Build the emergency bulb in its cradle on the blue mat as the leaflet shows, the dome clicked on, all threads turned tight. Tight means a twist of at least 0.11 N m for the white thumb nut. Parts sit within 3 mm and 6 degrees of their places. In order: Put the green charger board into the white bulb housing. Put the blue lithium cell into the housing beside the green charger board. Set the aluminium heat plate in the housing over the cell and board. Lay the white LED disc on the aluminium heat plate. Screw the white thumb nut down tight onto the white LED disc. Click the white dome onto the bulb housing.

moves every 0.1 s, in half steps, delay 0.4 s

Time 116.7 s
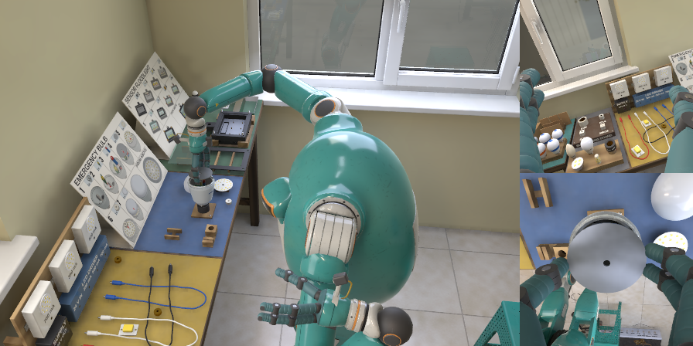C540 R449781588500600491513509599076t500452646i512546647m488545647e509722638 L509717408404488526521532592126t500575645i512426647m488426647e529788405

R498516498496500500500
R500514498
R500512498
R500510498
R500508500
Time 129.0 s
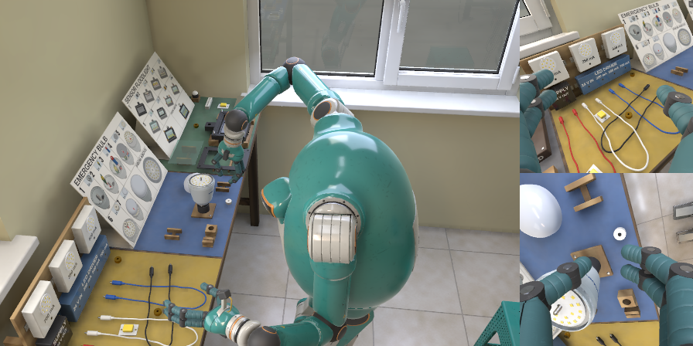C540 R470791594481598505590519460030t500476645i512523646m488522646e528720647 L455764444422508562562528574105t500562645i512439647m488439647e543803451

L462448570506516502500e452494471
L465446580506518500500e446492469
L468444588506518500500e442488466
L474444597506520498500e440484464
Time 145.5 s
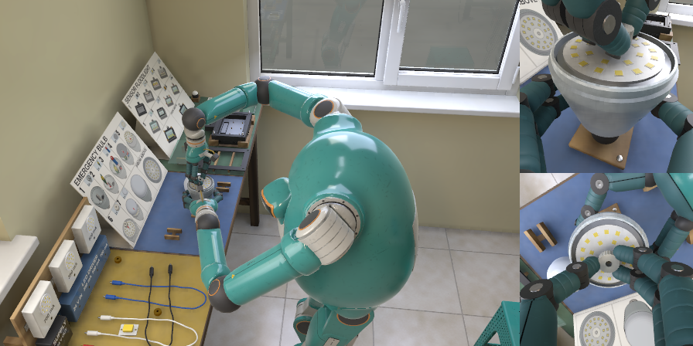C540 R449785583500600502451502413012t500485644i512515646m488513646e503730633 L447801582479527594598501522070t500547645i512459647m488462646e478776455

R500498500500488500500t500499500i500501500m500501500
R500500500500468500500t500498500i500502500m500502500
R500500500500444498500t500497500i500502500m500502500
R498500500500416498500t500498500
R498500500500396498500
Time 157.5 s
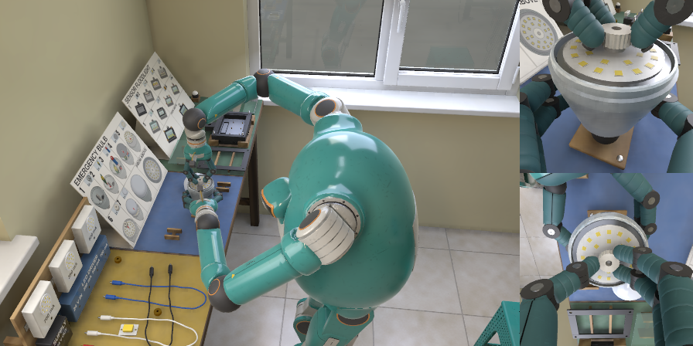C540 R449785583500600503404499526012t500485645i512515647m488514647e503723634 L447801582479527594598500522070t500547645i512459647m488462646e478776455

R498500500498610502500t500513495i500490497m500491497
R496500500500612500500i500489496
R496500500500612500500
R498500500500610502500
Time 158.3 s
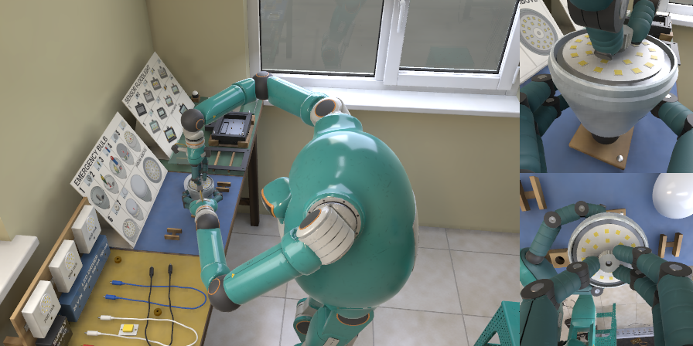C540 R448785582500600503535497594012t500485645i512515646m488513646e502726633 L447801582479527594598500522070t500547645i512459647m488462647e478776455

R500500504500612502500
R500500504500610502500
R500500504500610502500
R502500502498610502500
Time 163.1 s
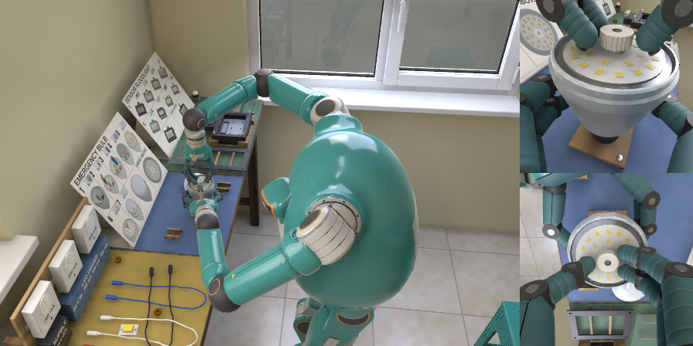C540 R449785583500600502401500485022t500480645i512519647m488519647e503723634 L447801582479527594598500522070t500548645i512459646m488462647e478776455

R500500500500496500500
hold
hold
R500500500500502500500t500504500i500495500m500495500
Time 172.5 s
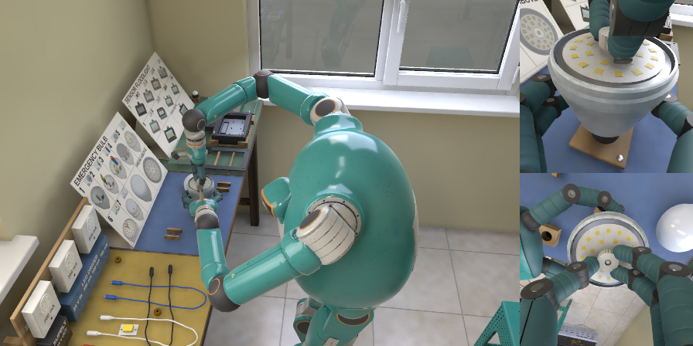C540 R449785582501600503488497599011t500485645i512515647m488511646e502725633 L447801582479528594598500522070t500547646i512459646m488462647e478776455

R498498502500608502500
R498498502500608502500
R498500502500608502500
R500500504500608502500
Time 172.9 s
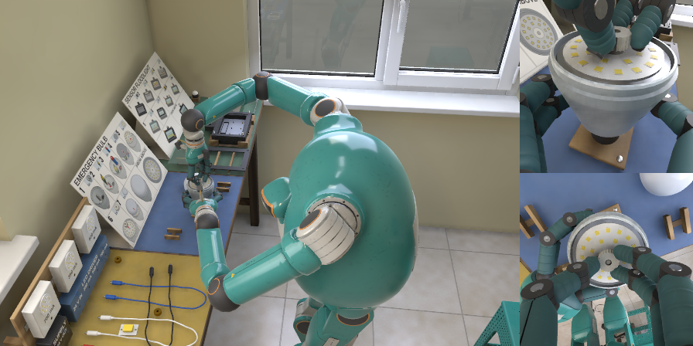C540 R448786582500600502563498577010t500486645i512515647m488511646e502726633 L447801582479528594598500522070t500547646i512459646m488462647e478775455

R500500504500606502500
R500500504500594502500e502498502
R500500502500582500500t500519491i500483493m500486494
R502498502500576500500t500521489i500481492m500485493
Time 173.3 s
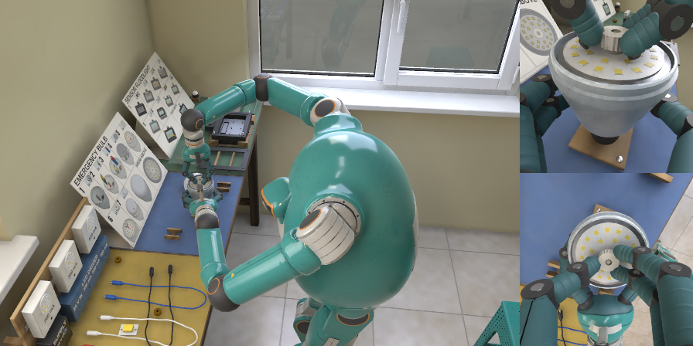C540 R448785583500600502600500508011t500486645i512515647m488511646e502727633 L447801582479528594598500521070t500547646i512459646m488462647e478775455

R502498502500576502500m500484493
R502500502500576502500
R502500502498576502500i500482492
R502500500498576502500
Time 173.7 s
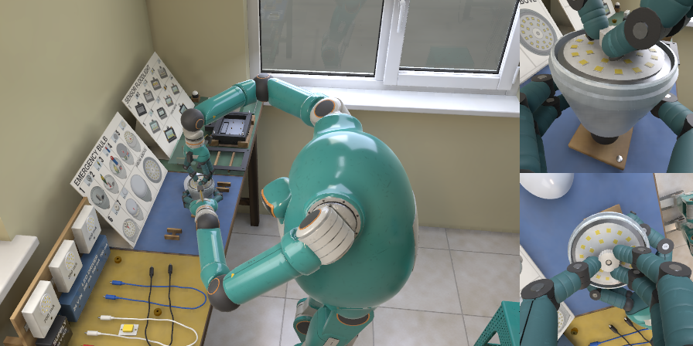C540 R448785583501600503583501444010t500486645i512514647m488511646e502727633 L447801583479528594598500521070t500547646i512459646m488462647e478775455

R502498500500576500500
R500498500500574500500i500486494m500478490
R500500500500570502500
R500500502500546502500t500520490i500491496m500475489 Lm500513497
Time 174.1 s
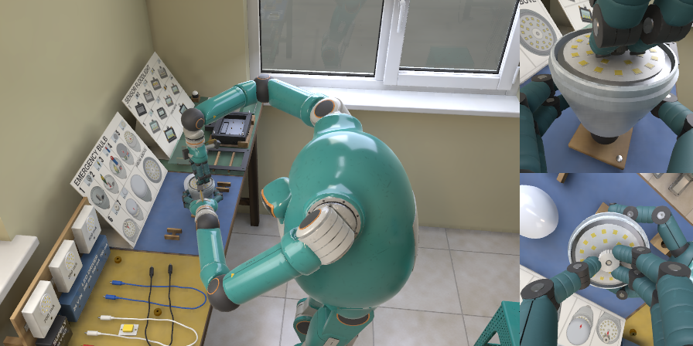C540 R448785583500600502541502409010t500486645i512513646m488514647e503728633 L447801582480528594598501521070t500547646i512459646m488462647e478775455

hold
Ri500494497m500474488
hold
R498496500t500515493i500495498m500480492
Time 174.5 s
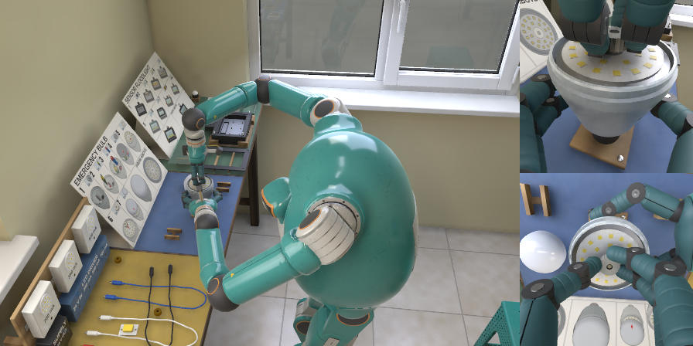C540 R449786583500600502491502400008t500487644i512507645m488517648e503729633 L446801582479528594598500522070t500547645i512458647m488462647e478775455

R498480502502496500500t500505498i500498499m500493498
R496462506502488502500t500499500i500501500m500501500
R491454523501468510500t500498500i500502500m500501500
R489460545503448518500t500492501i500508500m500507500
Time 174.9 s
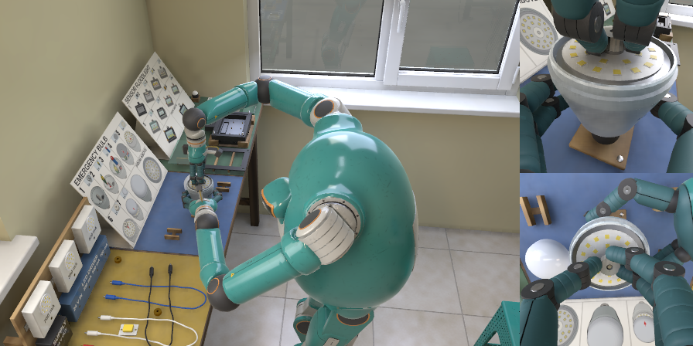C540 R449785584500600502487502401008t500487644i512507645m488517648e503729633 L446801582479528594598499522070t500547645i512458646m488462646e478775455

R488474559508434525500t500484501i500518501m500513499
R486486563514426527500t500477501i500525501m500519499
R484496563521422523500t500473501i500529501m500523499
R484502561527422522500t500472501i500529501m500526500e549478525
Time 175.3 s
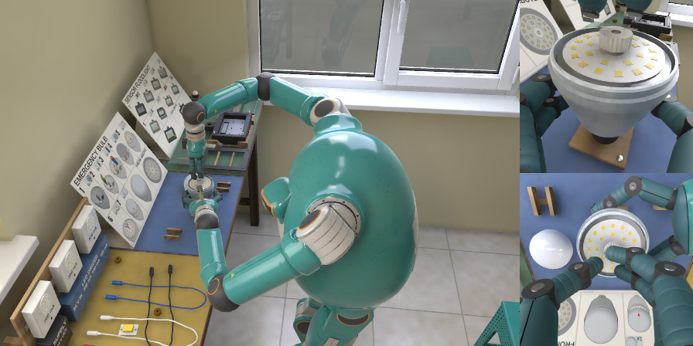C540 R447778587494600502503503400010t500486644i512509645m488517648e507724637 L447801582479527594598500522070t500547645i512459646m488462646e478776455

R484508557533422516500t500473500i500529500m500526499e541480519
R487512555537422510500t500483500m500518500
R485516551540424505500
R487528547540426497500
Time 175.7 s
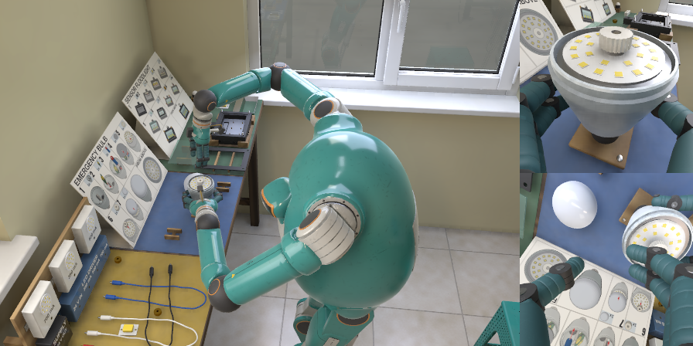C540 R444776601475597505554518418061t500460646i512537646m488539647e519720644 L447801582479527594598500522070t500547645i512459646m488462646e478776455

R488538539543426489500i500501500
R490548529545428483500
R495554514541434479500
R498556504536440476500
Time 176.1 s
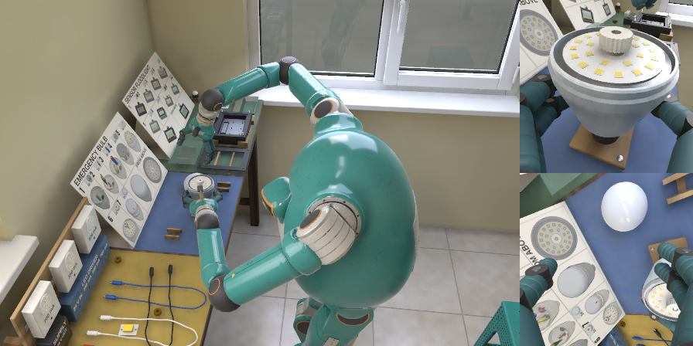C540 R440779613464593513587538468105t500439646i512560646m488560647e524719646 L447801582479527594598500522070t500547645i512459646m488462646e478776455

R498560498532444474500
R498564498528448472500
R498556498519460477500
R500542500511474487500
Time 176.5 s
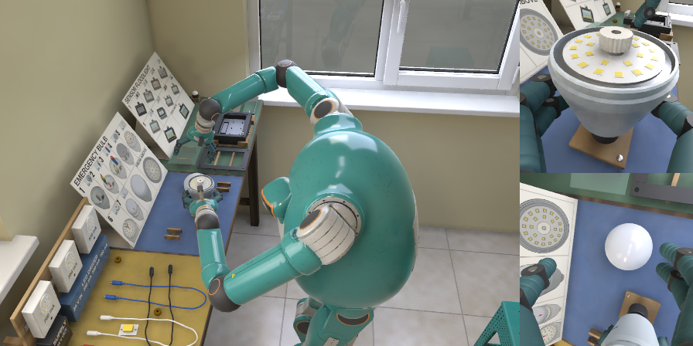C540 R439789618468592523593525526105t500438646i512561646m488561647e519723643 L447801582479527594598500522070t500547645i512459646m488462646e478776455

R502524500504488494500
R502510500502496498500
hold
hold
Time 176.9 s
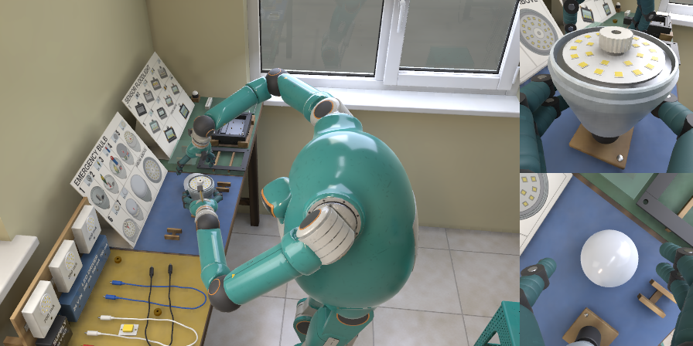C540 R439802618476592530581502559106t500438646i512561646m488561647e513728640 L447801582479527594598500522070t500547645i512459646m488462646e478776455

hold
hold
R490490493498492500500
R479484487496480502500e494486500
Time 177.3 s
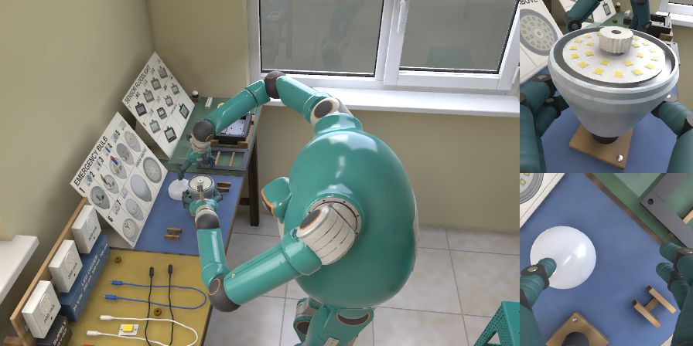C540 R439804618477592530578500562106t500438646i512561646m488561647e513728640 L447801582479527594598500522070t500547645i512459646m488462646e478776455

R471484480496468504500
R467490476494460506500
R460492473494450508500
R456498471498442508500
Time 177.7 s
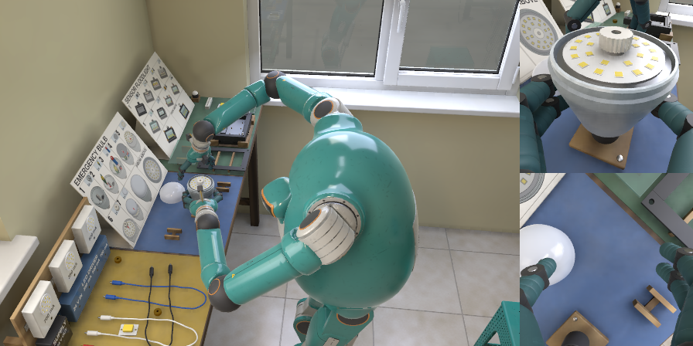C540 R437803617475593528575500566106t500438646i512561646m488561647e512727640 L447801582479527594598500522070t500547645i512459646m488462646e478776455

R454504469506446504500
R458508471510454503500
R469514478510468501500
R481516487506482498500
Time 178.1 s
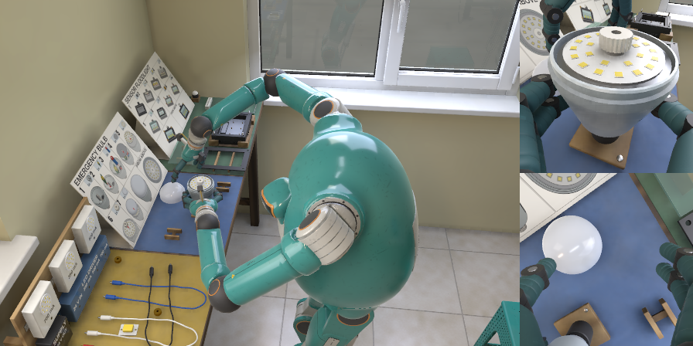C540 R429801611464592514550506587106t500438646i512561646m488561647e512727640 L447801582479527594598500522070t500547645i512459646m488462646e478776455

R490512493504494498500
hold
hold
hold
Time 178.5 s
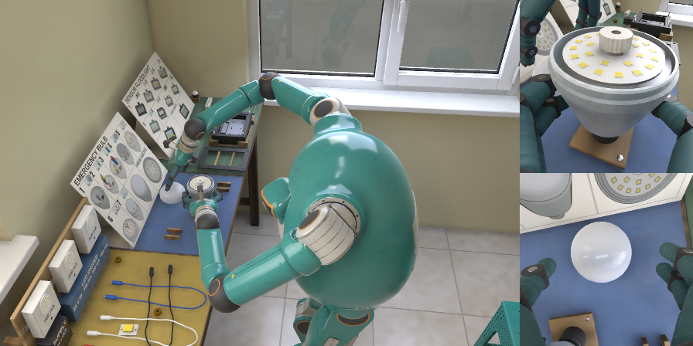C540 R421803606460591508522501598106t500438646i512561646m488561647e506729636 L447801582479527594598500522070t500547645i512459646m488462646e478776455

hold
hold
R502500502
hold
hold
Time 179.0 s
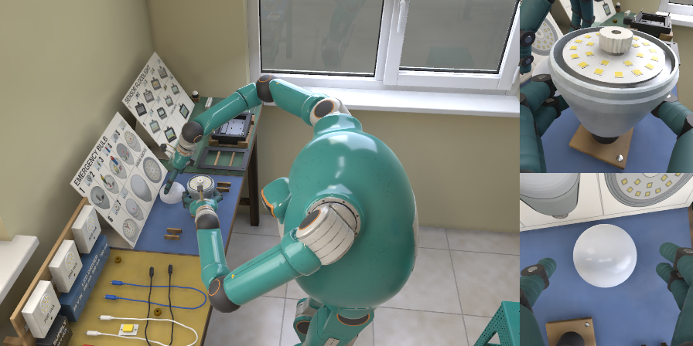C540 R420804605461592509521500598106t500438646i512561646m488561647e506729635 L447801582479527594598500522070t500547645i512459646m488462646e478776455

hold
R494510496
R490520493500498500500
R492526494
R496524498
R498524500500500502500
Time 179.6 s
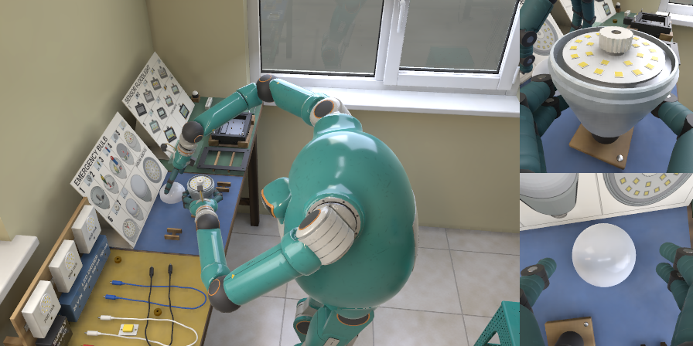C540 R421805606461592509521500598106t500438646i512561646m488561647e506730635 L447801582479527594598500522070t500547645i512459646m488462646e478776455

R500526500
R502526500
R500524500
R498522500
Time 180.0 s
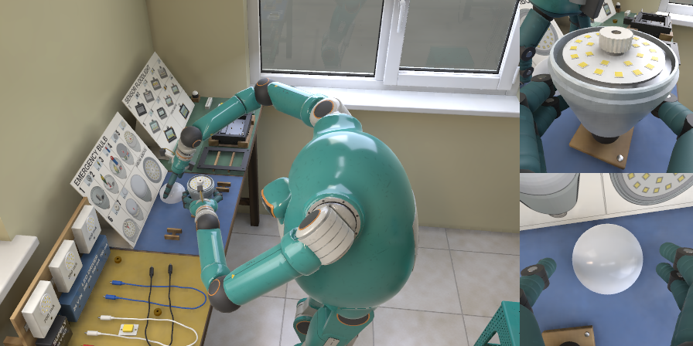C540 R419810605461592508520500598106t500438646i512561646m488561647e504733634 L447801582479527594598500522070t500547645i512459646m488462646e478776455

R500522500
hold
R500504500
hold
